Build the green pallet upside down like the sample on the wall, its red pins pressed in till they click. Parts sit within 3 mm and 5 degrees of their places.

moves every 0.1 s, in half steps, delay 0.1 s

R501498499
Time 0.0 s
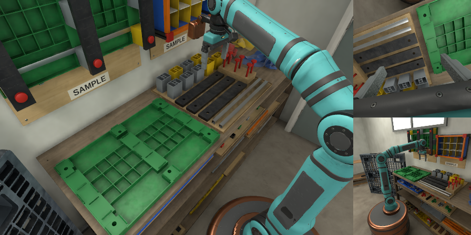C544 R542616448500600500426500433110

E500490
E500465
R500498497 E500436
E499418
E499422
E499447
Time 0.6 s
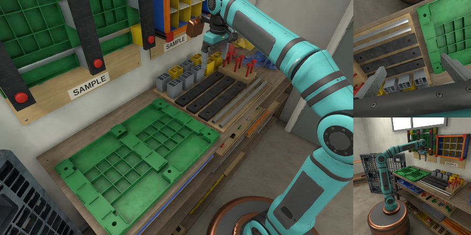C544 R542617448500600500426500433110

hold
hold
hold
hold
hold
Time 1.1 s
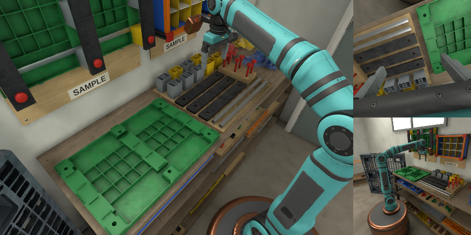C544 R542617448500600500426500433110

hold
R511494488504500504500
R523490478510498509500
R542482460518498516500
R557474444525496523500
R573468429532494530500
R586462416538494535500
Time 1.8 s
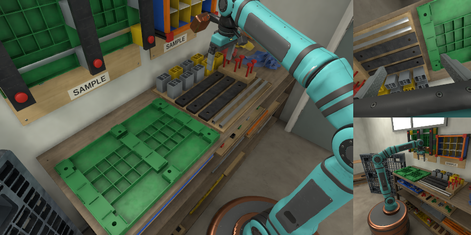C544 R547615443492599508427500432110

R592460411541494539500
R589460411540494539500
R581464420536494535500
R571466430531496531500
R565470437526496527500
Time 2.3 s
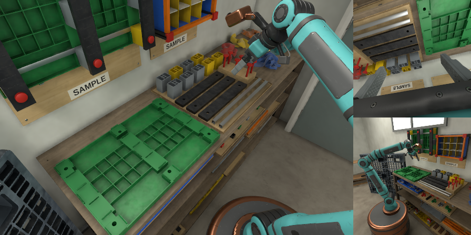C544 R566607425464587534430500428110

R558472445525496523500
R554476449522496520500
R548476452519498520500
R541480459516498518500
R533484470512498513500
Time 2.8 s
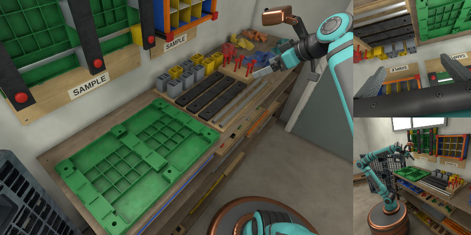C544 R579601412448571548433500426110

R521490484507498507500
R512496495503500503500
hold
hold
hold
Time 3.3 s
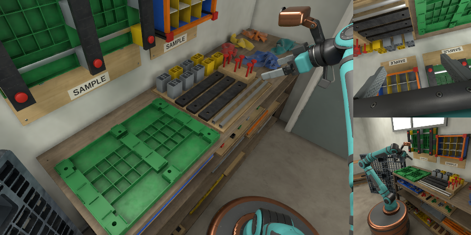C544 R583599408443564551433500426110

R503498500
hold
R506498500
R506498500
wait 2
E500502
E500517
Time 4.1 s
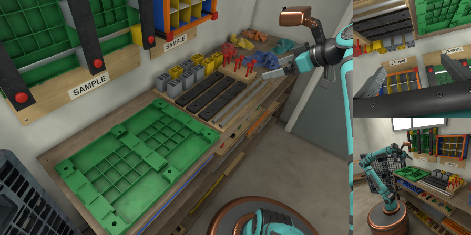C544 R583598408443564551433500426110

E500546
E500580
E500611
E500630
E500633
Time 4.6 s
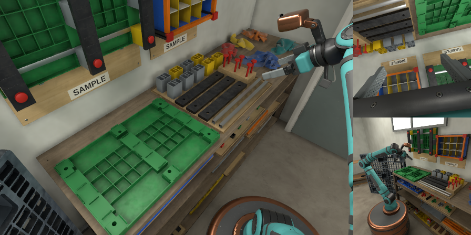C544 R583598408443564551433500426110

E500621
E500594
E500558
hold
hold
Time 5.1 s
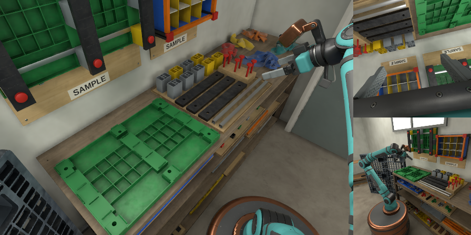C544 R583598408443564551433500426110

hold
hold
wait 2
R502512509500492500500
R503528521500482500460
R503558543497468500460
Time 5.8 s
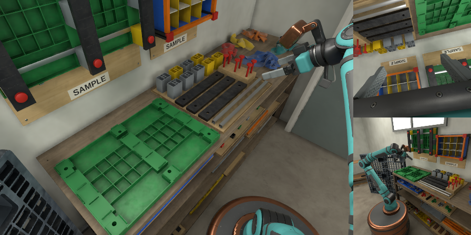C544 R583599408443564551434501425110

R502582558497454500460
R502604573499442498460
R503618582499434498469
R503626589498428496500
R505628588499426496500
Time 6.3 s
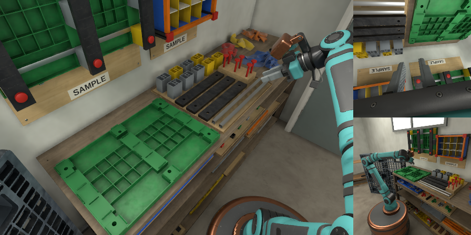C544 R583617421430566528463501407026

R506628588499426496500
R507628586500428498500
R510628588500428498500
R512628587500428498500
R513628588501426496500
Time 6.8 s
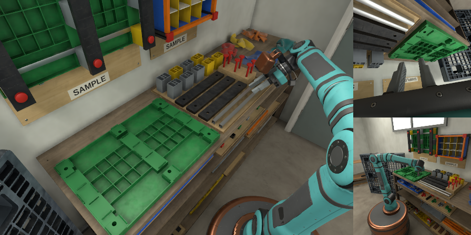C544 R584645441427567488517500401026

R513626585501428496500
R510618580502434496500
R511604570502442497500
R508578555501454498500
R508554538501468498500
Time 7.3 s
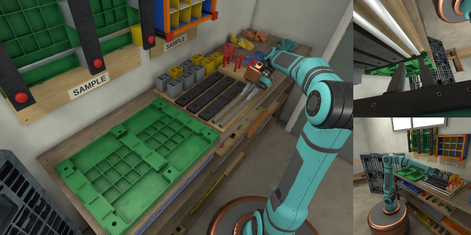C544 R587672459444569454564500423026

R503528520501482499500
hold
hold
R501498499500500500500
hold
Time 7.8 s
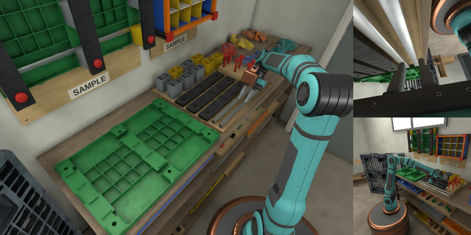C544 R588680464452570446575500434026

R500500497
R500508497
R500522497
R499542499
R497554497
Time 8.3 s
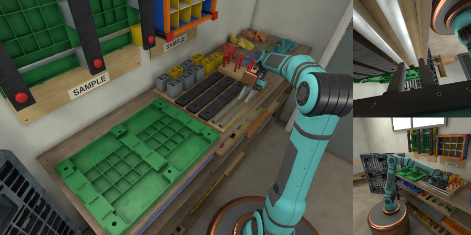C544 R588681464452569446575500434026

R497552497
R500540497
R500524497
hold
hold
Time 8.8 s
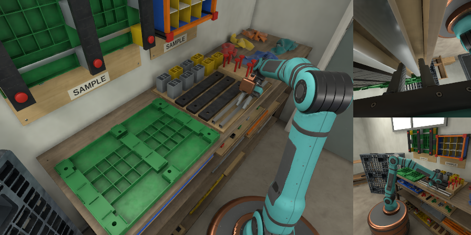C544 R588692464452569446575500434026

hold
R500496497500500500483
hold
hold
hold
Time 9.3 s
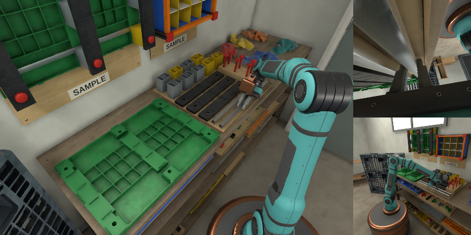C544 R588692464452569446575500434019

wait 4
R497496497
hold
hold
R499496496
hold
hold
R500478497
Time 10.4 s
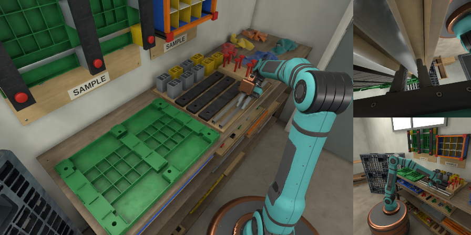C544 R587692464452569446575500434019

R497460497
R491446492
R477442489
R446450476
R414460464
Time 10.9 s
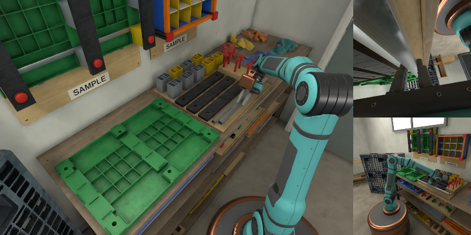C544 R585684463452569446575500433019

R382472449500502500500
R366480443
R355484439
R350486439
R349488437
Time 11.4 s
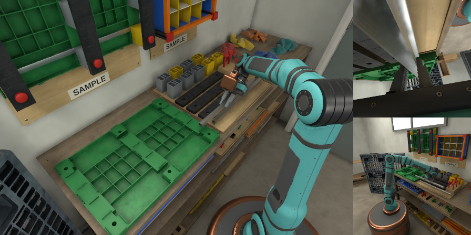C544 R558679452452569446574499433019

R350490439
R350490439501500501500
R350492439
R350492439
R349492437501500501500
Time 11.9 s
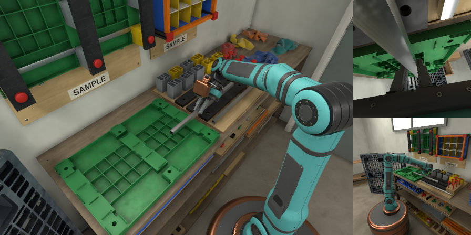C544 R526678439452569446574499433019

R349492437
R348492438
R349492439
R349492439
R349494439
